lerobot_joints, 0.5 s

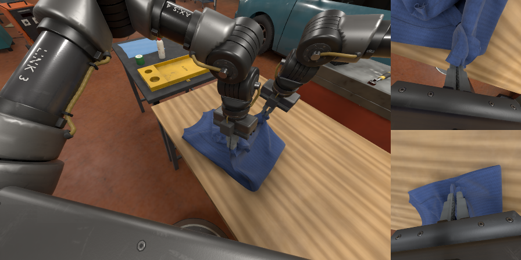R joints 112 23 -111 97 -70 9 16, 582 -170 156, 18 4 -98, -51 -85 -13, 6. L joints 116 -1 -105 106 -57 25 -9, 399 -47 164, -13 -13 -98, -51 -84 17, 3. Torso joints 670. Base. Head 12 52. Camera 124 15 560, 61 13 -78, 20 -98 0
{"right_j1.pos": 111.9, "right_j2.pos": 22.6, "right_j3.pos": -111.0, "right_j4.pos": 97.4, "right_j5.pos": -70.1, "right_j6.pos": 8.9, "right_j7.pos": 16.3, "right_grip.pos": 5, "left_j1.pos": 115.8, "left_j2.pos": -1.0, "left_j3.pos": -105.4, "left_j4.pos": 106.4, "left_j5.pos": -57.3, "left_j6.pos": 24.8, "left_j7.pos": -9.3, "left_grip.pos": 3, "t1.pos": 670.4, "forward.pos": 0.0, "left.pos": 0.0, "turn_left.pos": 0.0, "pan.pos": 11.6, "tilt.pos": 51.5}

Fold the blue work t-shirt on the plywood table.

{"right_j1.pos": 107.9, "right_j2.pos": 13.4, "right_j3.pos": -113.1, "right_j4.pos": 85.6, "right_j5.pos": -70.5, "right_j6.pos": 10.7, "right_j7.pos": 13.4, "right_grip.pos": 0, "left_j1.pos": 111.5, "left_j2.pos": 5.5, "left_j3.pos": -109.2, "left_j4.pos": 108.4, "left_j5.pos": -55.3, "left_j6.pos": 20.2, "left_j7.pos": -15.5, "left_grip.pos": 0, "t1.pos": 670.4, "forward.pos": 0.0, "left.pos": 0.0, "turn_left.pos": 0.0, "pan.pos": 11.5, "tilt.pos": 51.5}
